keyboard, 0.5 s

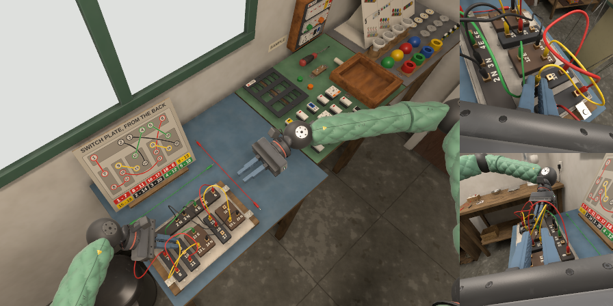R 58 838 428, -79 21 -57, -59 0 81, 17. L -151 962 262, 80 60 6, 7 0 -100, 8. Base. Camera 1028, 2 86 52, 100 -2 0

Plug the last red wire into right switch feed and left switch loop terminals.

L> a4 r5 z15
